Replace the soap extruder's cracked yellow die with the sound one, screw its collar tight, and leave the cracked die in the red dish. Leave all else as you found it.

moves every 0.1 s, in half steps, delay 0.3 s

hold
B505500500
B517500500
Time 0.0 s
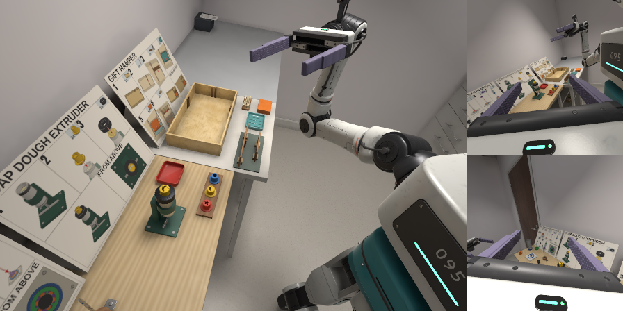C547 R528561370425507434438527574128e583631415 L551595254460507591591510540128e633631163

B530500500
B534500500
B525500500
hold
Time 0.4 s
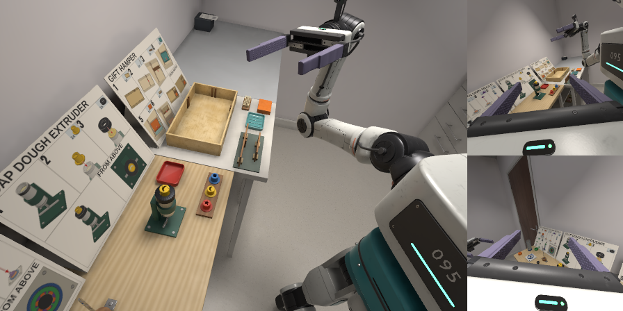C547 R522561369425507434438526574128e577631414 L544594253459507591591511540128e626631161

hold
hold
hold
hold
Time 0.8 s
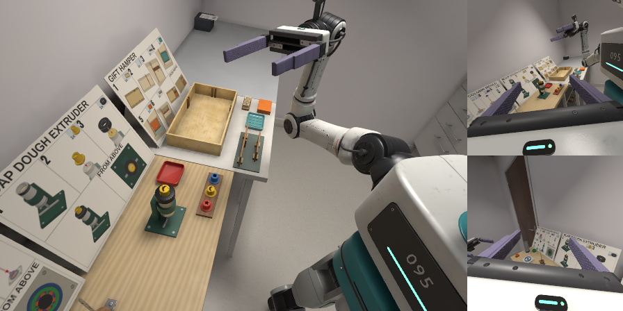C547 R515561368425507434438526574128e571631412 L538595252460507591591510539128e620631160

hold
hold
hold
R487512494503502493460
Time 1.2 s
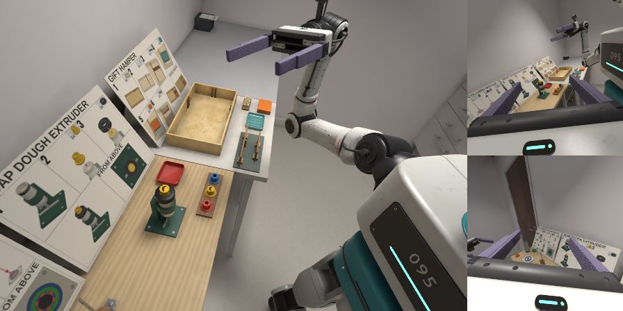C547 R516561368425507434438526574128e571631413 L538595252460507591591510540128e620631160

R473526486507504484460
R460536479512506476460
R451540474515508471464
R447544473515510471500
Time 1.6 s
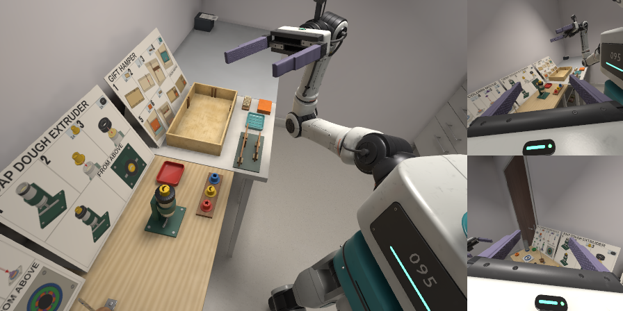C547 R513564366425513436441528575120e572630414 L538595252460507591591510540128e620631160

R449546472515510471500
R449548472515510469500
R449548474517510469500
R453552476517510469500
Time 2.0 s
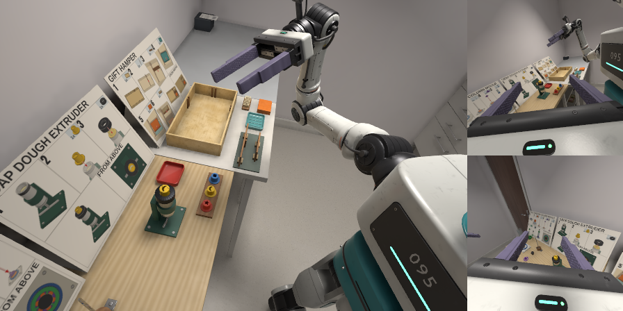C547 R502573361426537443452531582084e575617420 L538595252460507591591510540128e620631160

R455554475515510469500
R457556477515510471500
R460558479515510471500
R462560480515510469500
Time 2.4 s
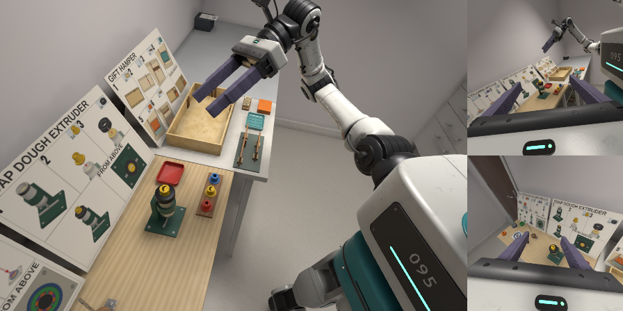C547 R491585355435561455466530589084e577595423 L538595252459507591591510540128e620631160

R466562482515510469500e469398461
R468564481515510469500
R471564483515508471500
R473566486515508471500
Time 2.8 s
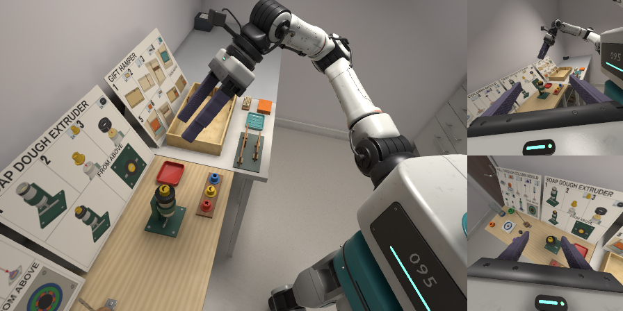C547 R483598351448579468480525595084e573570417 L538595252459507591591510540128e620631160

R476568488515510469500
R478568488515510469500
R482568489515510471500
R484568493515510471500
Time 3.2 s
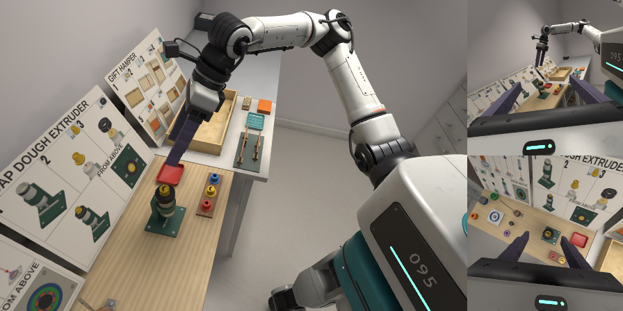C547 R477613348467592481491517598084e561555404 L538595252459507591591510540128e620631160

R486566492515508471500e429508433
R489560494514508473500e436524446
R491548495511506480500e448530460
R495530497506504489500e467520475
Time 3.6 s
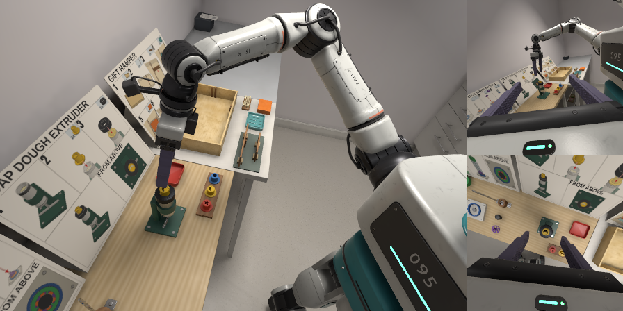C547 R473627346489599494501506600084e545553388 L538595252459507591591510540128e620631160

R498516498503502493500
R500506500
hold
hold
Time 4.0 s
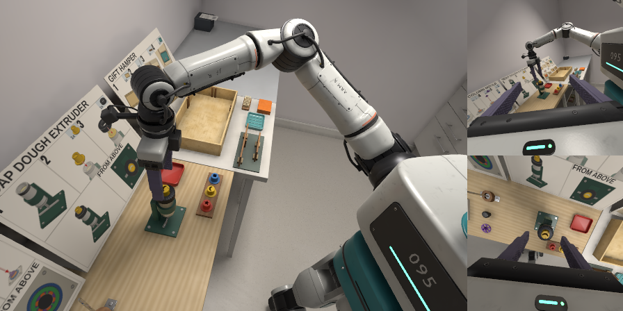C547 R472635345500600500505500600084e537557382 L538595252460507591591510540128e620631160

hold
R498500500500540500500
R498500500500578500500e500500498
R500500500500592500500
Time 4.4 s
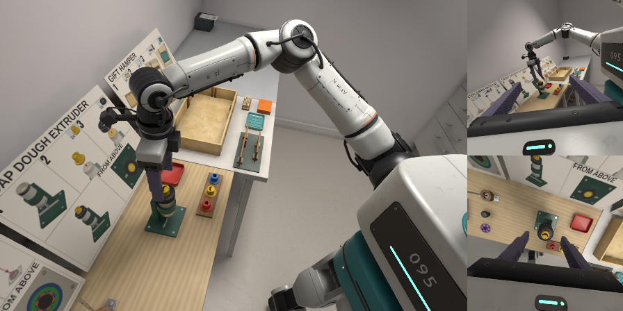C547 R472635345500600500505500600084e537557382 L538595252460507591591510540128e620631160

R502502500500592500500e500498498
R500498500500592500500e498504502
R500500500500588498500
R500500500500566498500e499498496
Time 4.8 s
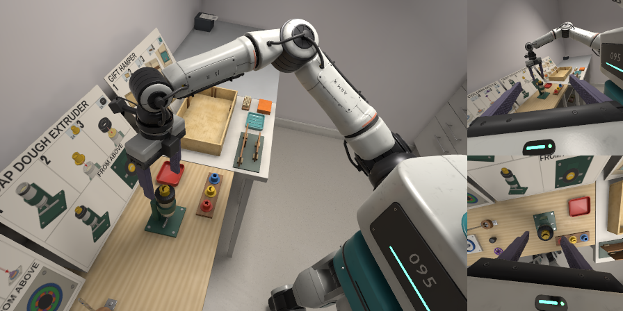C547 R472635345499600500563501578084e538557381 L538595252460507591591510540128e620631160

R500504500500540500486
R500524502500518500500e495512507
R502546502e492520510
R500558502e489522506
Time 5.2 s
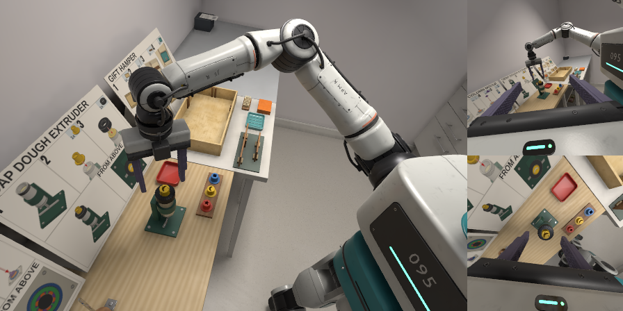C547 R472636345500600500593500538084e537557381 L538595252460507591591510540128e620631160

R500554500e490518504
R500536500
R500518500
R500506500
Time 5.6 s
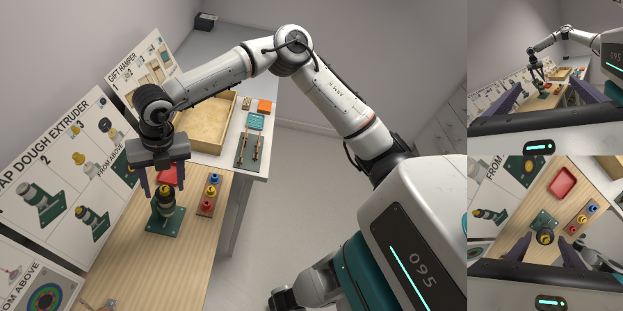C547 R472646345500600500593500536070e535561382 L538595252460507591591510540128e620631160

hold
hold
R500500500500500500460
R500500500500500500460
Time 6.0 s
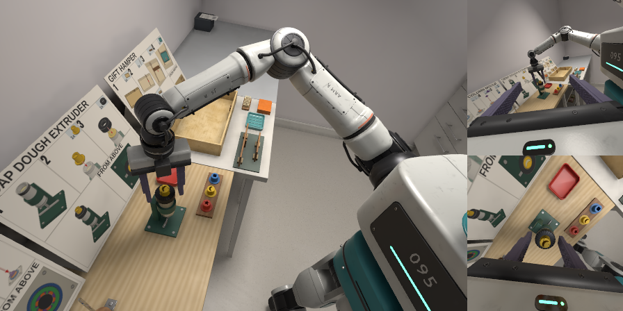C547 R472649345500600500593500536070e535562383 L538595252460507591591510540128e620631160

R500500500500500500460
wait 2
R500500500500500500460
R500500500500500500490
R500500500500500500490
R500500500500500500490
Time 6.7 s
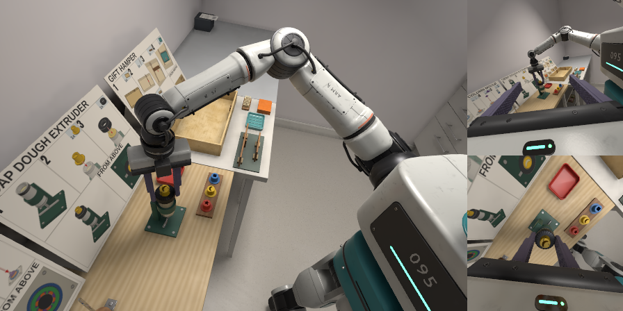C547 R472649345500600500593500536050e535562383 L538595252460507591591510540128e620631160

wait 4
R500500500500458500500
R500500500500414500500
R500500500500398502500e498518513
R500500500500398502500
R500498500500398500500
R500498500500398500500
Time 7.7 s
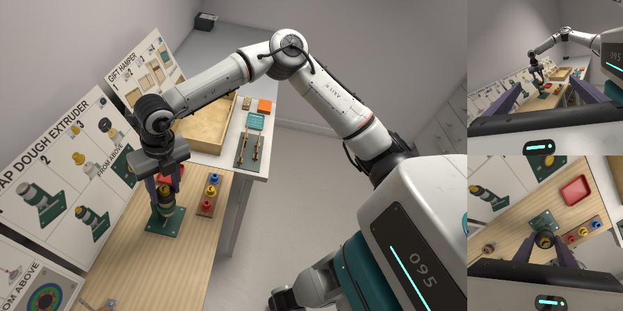C547 R472649345500600500565500576050e535564384 L538595252460507591591510540128e620631160

R500498500500398500500e500516512
R500498500500398500500
R500498500500398500500
R500498502500398500500
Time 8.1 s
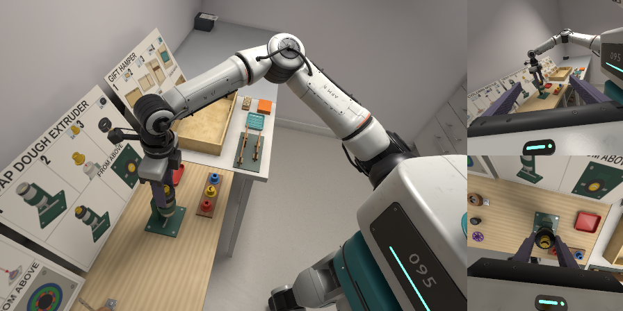C547 R472649345500600500494500600050e534567386 L538595252460507591591510540128e620631160

R500498502500398500500e500516510
R500498502500398500500e501508506
R500498502500400500500
R500498502500400500500
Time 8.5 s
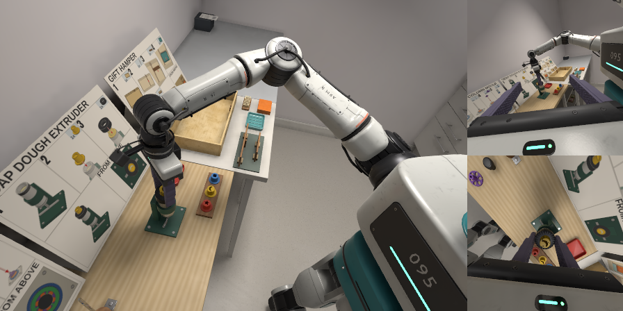C547 R472649345500600500426500567050e534570387 L538595252460507591591510540128e620631160

R500498502500398500500
R498498502500398502500e502492498
R498498502500398502500
R498498502500398502500
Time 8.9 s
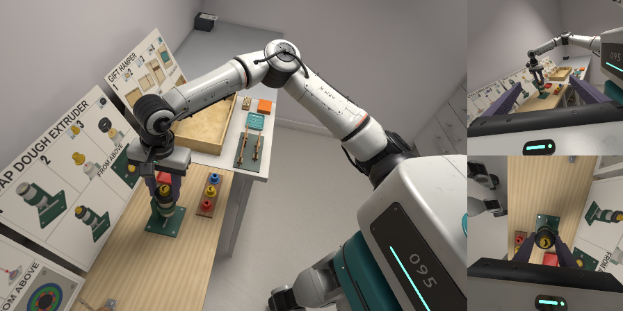C547 R472649345500600500400500498050e534570387 L538595252460507591591510540128e620631160

R498498502500398502500
R498498502500398502500e502492498
R498498502500398502500
R498498502500400502500
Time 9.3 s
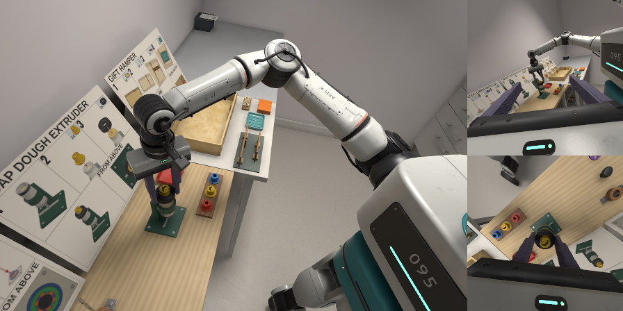C547 R473649345501600500430500429050e534570387 L538595252460507591591510540128e620631160

R498498502500400500500
R498498500500406500500e499514506
R498498500500440502500
hold
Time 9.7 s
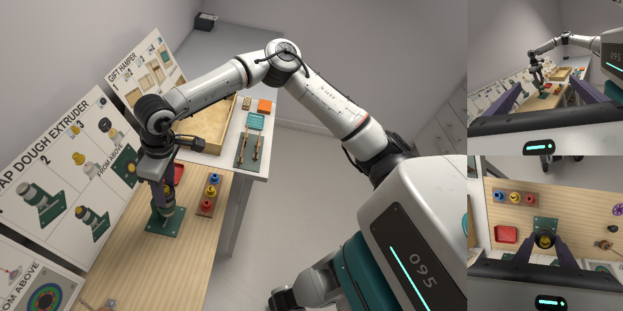C547 R473649345501600500498500400050e534570387 L538595252460507591591510540128e620631160

hold
R498498500500500500500
hold
hold
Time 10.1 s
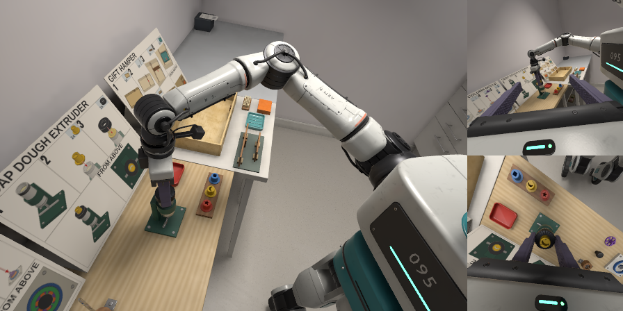C547 R473649345500600500525500403050e534572388 L538595252460507591591510540128e620631160

R498498500500500500513
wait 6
R500500500
R500502500500508500500
R500500498500546500500
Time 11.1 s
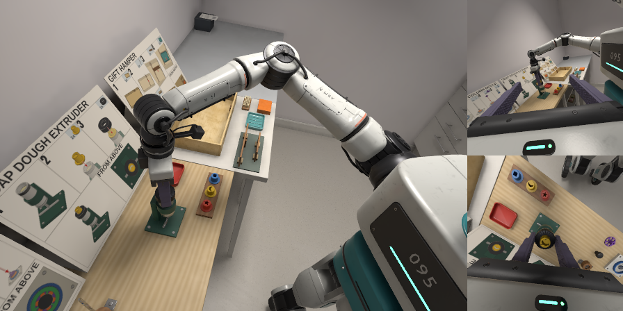C547 R472648345500600500525500403064e534571388 L538595252460507591591510540128e620631160

R500500498500586500500
R500500500500606500500
R502500500498608500500e502490498
R500500500498608500500
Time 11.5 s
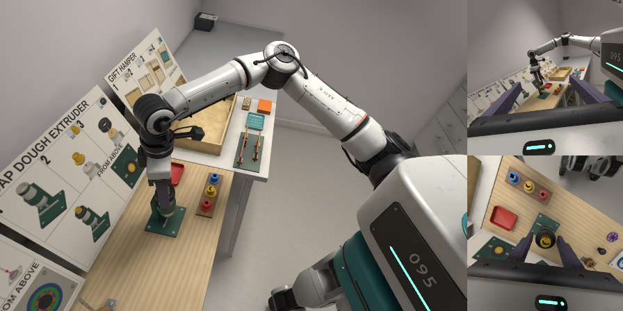C547 R472648345500600500502500400063e534570387 L538595252460507591591510540128e620631160

R500500500500608500500
R500500500500610500500e501488494
R500500498500610500500
R502500500500608500500
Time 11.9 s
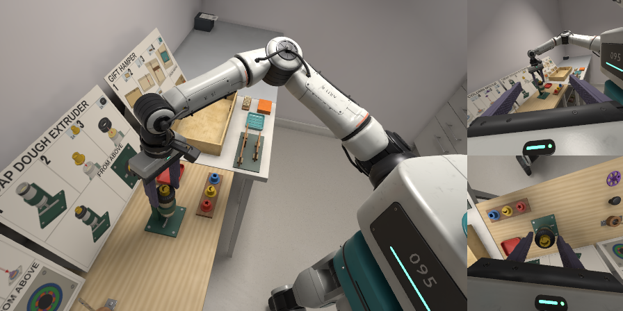C547 R472649345500600500428500430063e534567386 L538595252460507591591510540128e620631160

R500498500500608500500
R500500500498608500500e501490494
R500500500498608500500
R500500500500608500500
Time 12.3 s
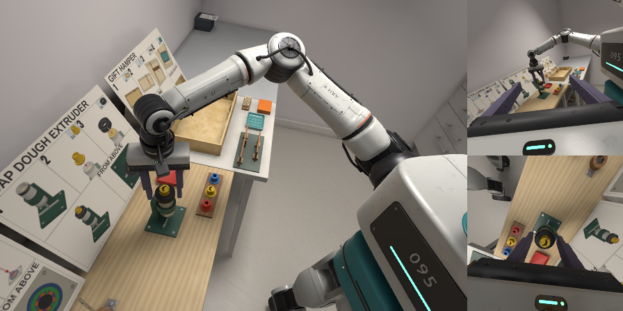C547 R472648345500600500400500505063e535564384 L538595252460507591591510540128e620631160

R500500500500608500500
R500500500500608500500e503488491
R500500500500608498500e500502500
R500500500500610498500e500502500
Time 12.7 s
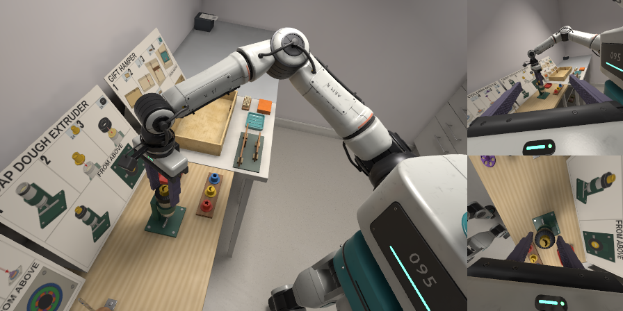C547 R472648345500600500435500576063e535560381 L538595252460507591591510540128e620631160

R500500500500610500500e500502502
R500500500500608500500e502498502
R500500500500608500500e500502502
R500500500500608500500
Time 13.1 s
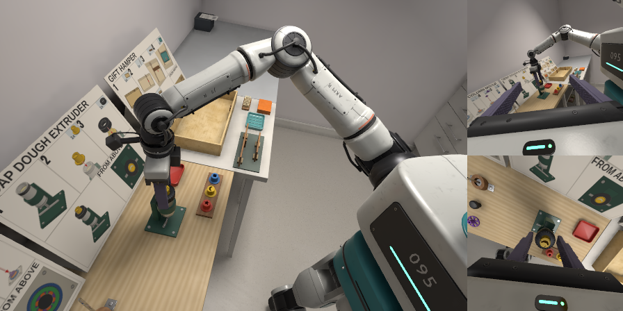C547 R472648345500600500512500599063e535560381 L538595252460507591591510540128e620631160

R502500500500608500500e500500500
R500498500500608500500
R500500502500610498500e498504502
R500500500500610500500
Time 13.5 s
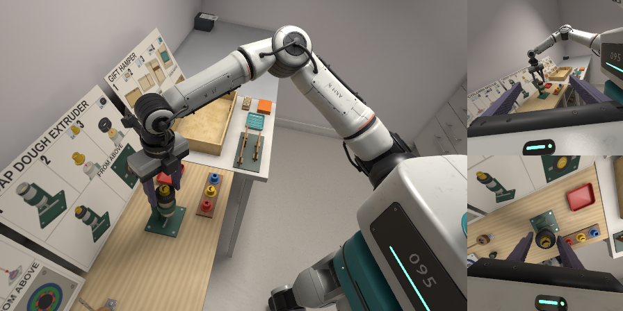C547 R472648345500600500580500560063e536560381 L538595252460507591591510540128e620631160

R500502500500604500500e501490492
R500500498500584500500
R500500500500562498500
R500500502500532498500
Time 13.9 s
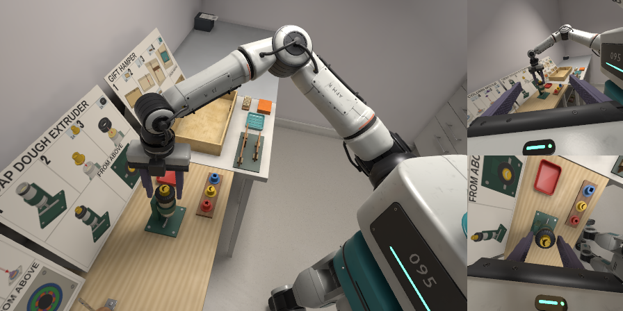C547 R472649345500600500598500482063e536559380 L538595252460507591591510540128e620631160

R500500500500510500500
hold
R500500500500500500460
R500500500500498500460
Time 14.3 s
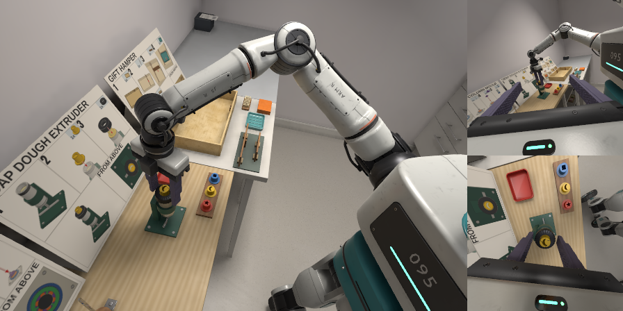C547 R472648345500600500585500447063e536557379 L538595252460507591591510540128e620631160

R500500500500498500460
R500500500500500500500
hold
R500500500500500500460
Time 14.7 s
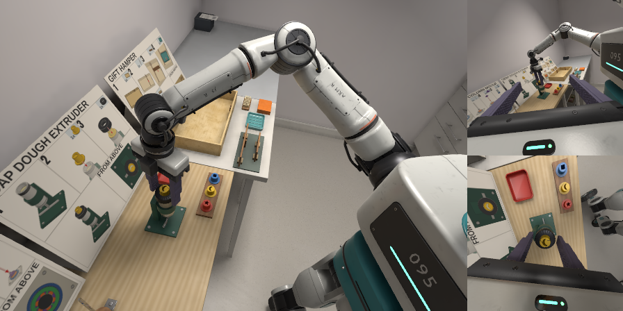C547 R472648345500600500585500447063e536557379 L538595252460507591591510540128e620631160

R500500500500492500490
R500500500500456500490e498512511
R500500500500416500490
R500500500500398500500
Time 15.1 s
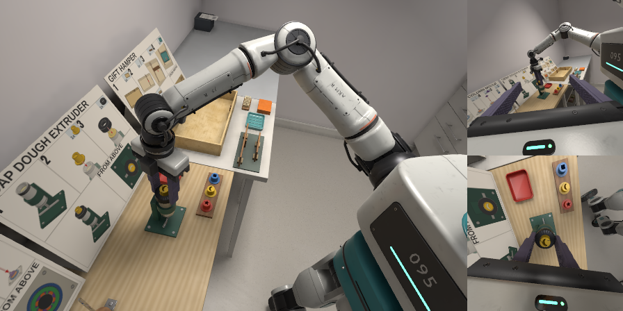C547 R472648345500600500586500449050e536557379 L538595252460507591591510540128e620631160

R500500500500394500500e497520517
R500500500500394500500
R498500500500394502500
R498500500500394502500
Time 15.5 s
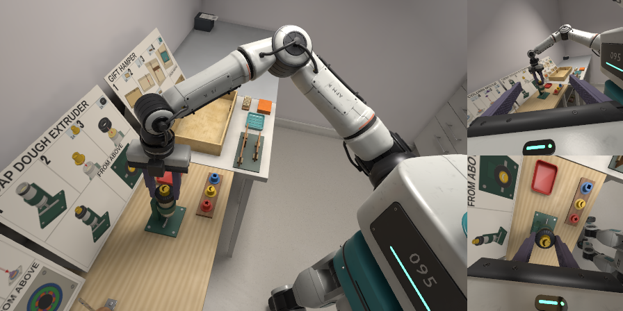C547 R472648345500600500599500516050e535561382 L538595252460507591591510540128e620631160

R498500500500394500500e498520513
R498498500500394500500
R498498500498394500500
R498500500498394500500
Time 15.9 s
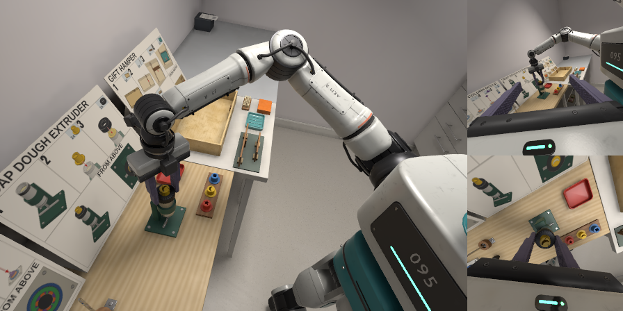C547 R472648345500600500557500582050e534565384 L538595252460507591591510540128e620631160

R498500500500394502500e500516510
R498500500500394502500
R498498500498394500500
R498498500500394500500
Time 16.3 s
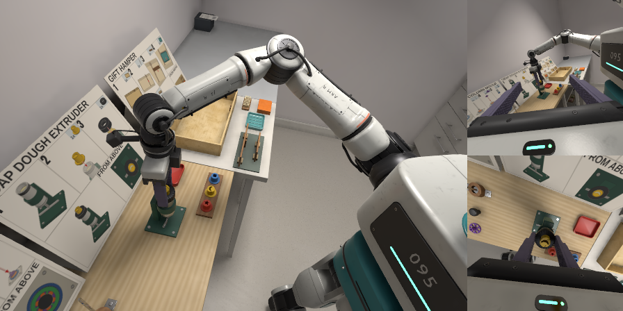C547 R472648345500600500481500598050e534568386 L538595252460507591591510540128e620631160

R498498500500392500500
R498498500498392500500
R498498500500394500500
R500500498500394500500e500496498
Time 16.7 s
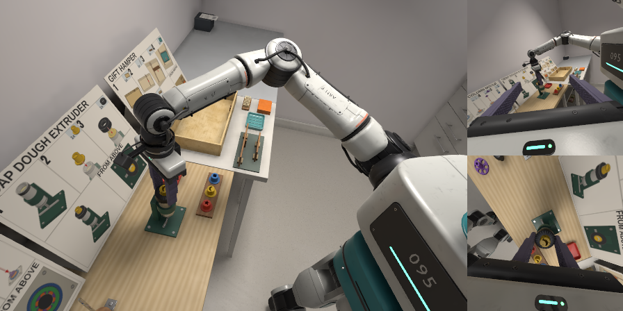C547 R472648345500600500416500554050e534570387 L538595252460507591591510540128e620631160

R500500498500394500500
R500498500500394500500
R500498500500394500500
R500498500500394500500e502494498
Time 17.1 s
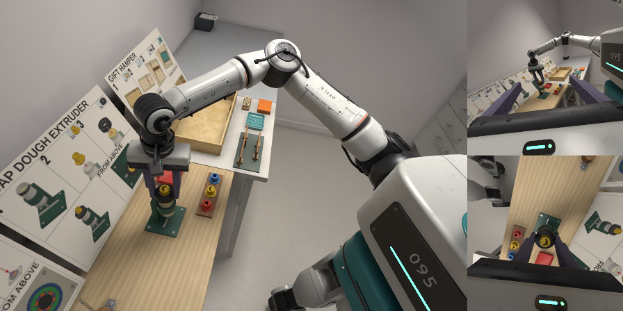C547 R472648345500600500402500478050e534570387 L538595252460507591591510540128e620631160

R500498500500394500500
R500498500500394500500
R500500500500392500500e500500500
R500500500500392500500
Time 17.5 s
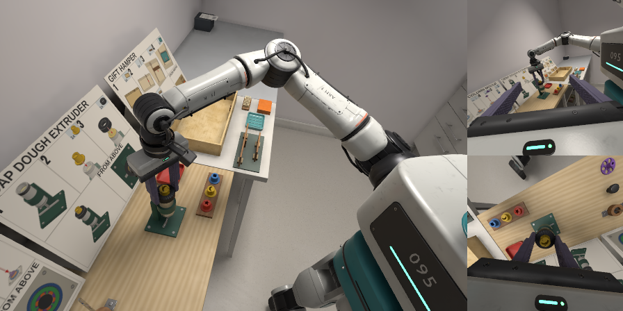C547 R472648345500600500448500415050e534570387 L538595252460507591591510540128e620631160

R500500500500402500500
R500500500500438500500
hold
hold
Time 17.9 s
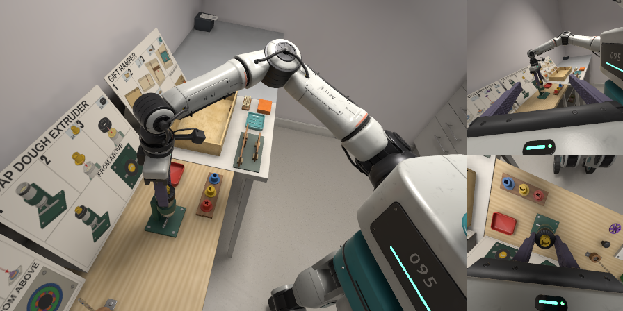C547 R472648345500600500523500403050e534570387 L538595252460507591591510540128e620631160

hold
R500500500500500500513
hold
hold
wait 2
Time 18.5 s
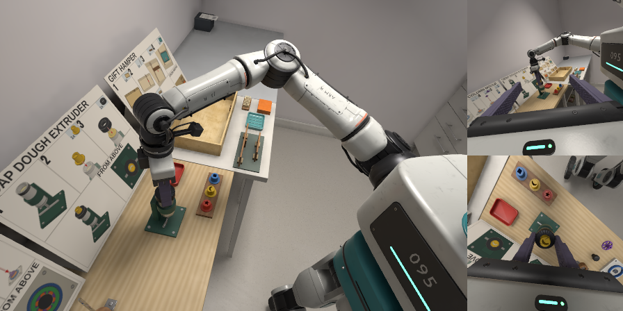C547 R472648345500600500532500405050e534570387 L538595252460507591591510540128e620631160

hold
R500500500500524500500
R500500500500568500500
R500498500500600500500
R500498500500610500500
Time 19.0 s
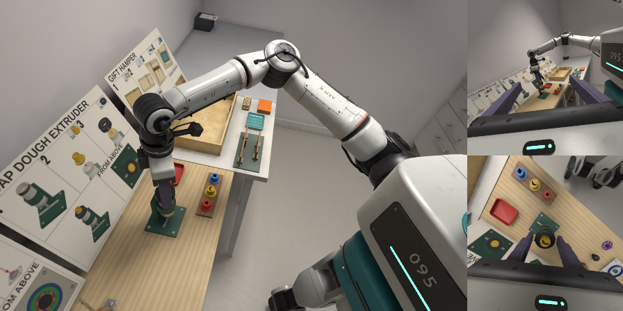C547 R472648345500600500530500405063e534570387 L538595252460507591591510540128e620631160

R500500500498610500500
R500500500500610500500
R500500500500610500500e501490494
R500500500500610500500
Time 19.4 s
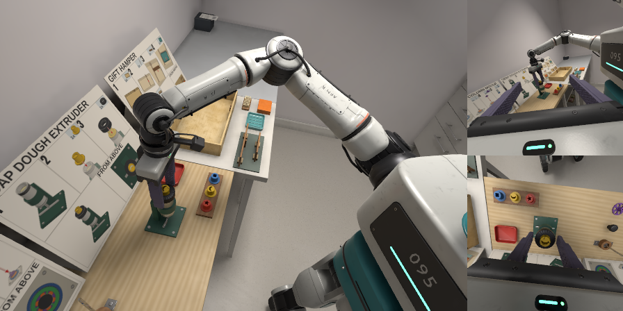C547 R472648345500600500459500409063e534566386 L538595252460507591591510540128e620631160

R500500500500610500500
R500500500500610500500
R500500500500610500500
R500500500500610500500e503486491
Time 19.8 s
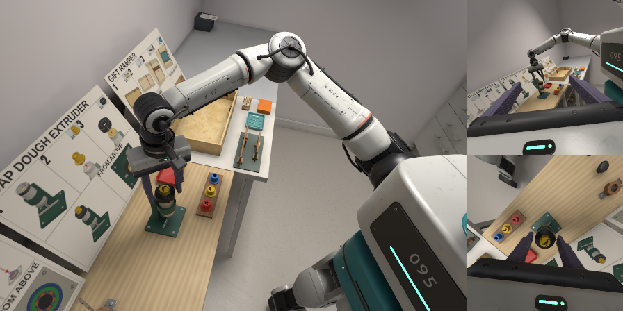C547 R472648345500600500405500468063e535563384 L538595252460507591591510540128e620631160

R500500500500610500500e501494496
R500500500500610500500e502498500
R500500500500610500500
R500500500500610500500e500500502
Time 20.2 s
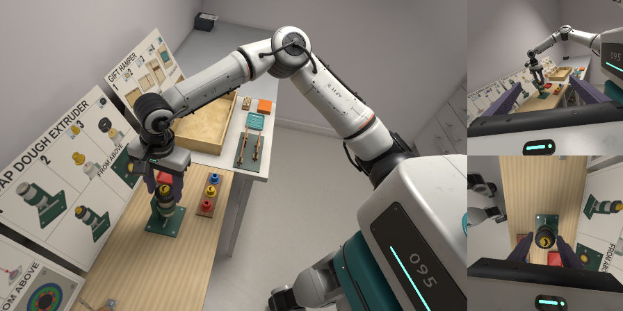C547 R472648345500600500413500549063e535560381 L538595252460507591591510540128e620631160

R500500500500610500500
R500502500500610500500e501504504
R500500498500610500500
R500500500500610500500e501504504
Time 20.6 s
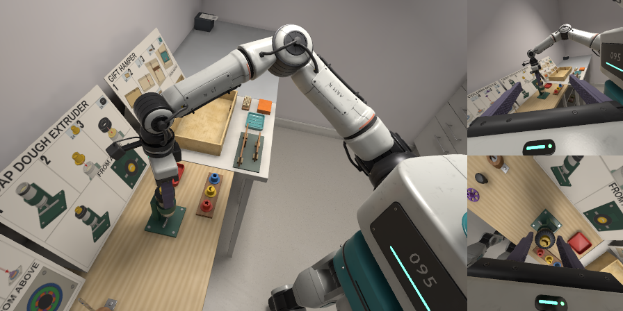C547 R472648345500600500477500597063e535560381 L538595252460507591591510540128e620631160

R500498500500610500500
R500500502500610500500e501504504
R500500500500610500500
R500502500500610498500e498502500
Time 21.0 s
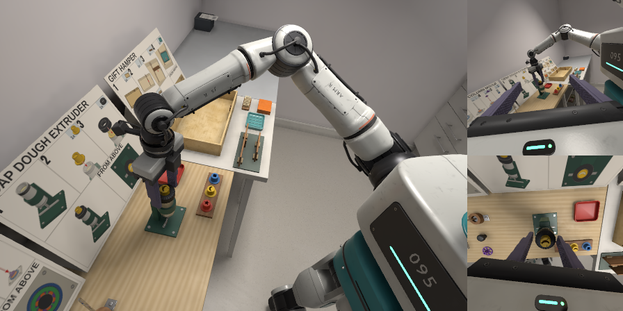C547 R472648345500600500556500583063e535560381 L538595252460507591591510540128e620631160

R500498500500610500500e498500498
R500500502500610500500e500502502
R500500500500596500500e500502500
R500500500500574498500
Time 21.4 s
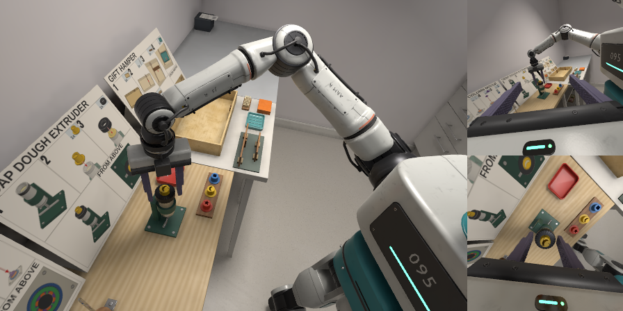C547 R472648345500600500599500514063e535560381 L538595252460507591591510540128e620631160

R500500500500548498500
R500500500500520500500
hold
hold
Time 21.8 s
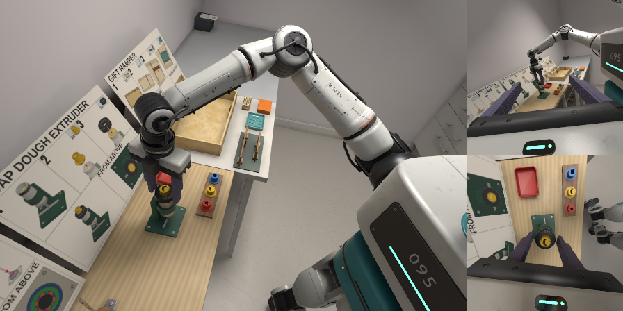C547 R472648345500600500588500452063e535559380 L538595252460507591591510540128e620631160

R500500500500500500460
R500500498500500500460
R500500498500500500460
hold
hold
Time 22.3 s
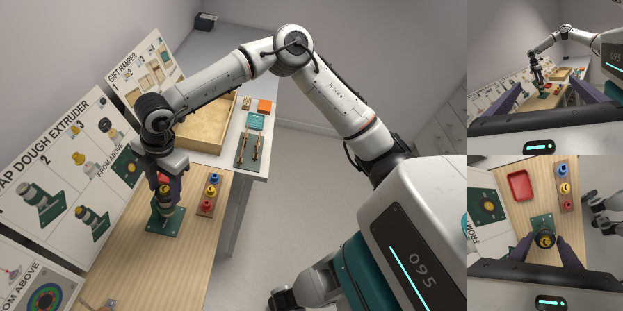C547 R472648345500600500585500448063e536559380 L538595252460507591591510540128e620631160

R500500500500500500490
R500500500500476500490
R500500500500434500490
R500500502500404500500e497518517
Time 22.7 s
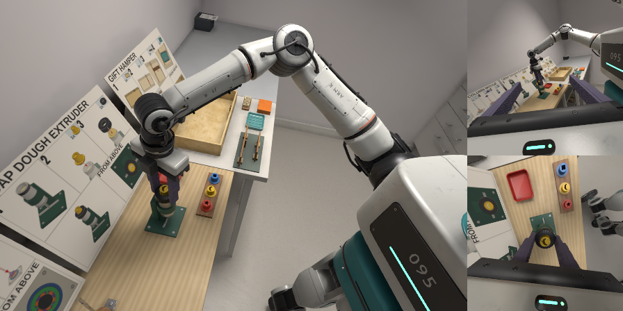C547 R472648345500600500585500448051e535559380 L538595252460507591591510540128e620631160

R500500502500394500500
R500498502500394502500
R498498500500394502500e498520514
R498498500500394500500
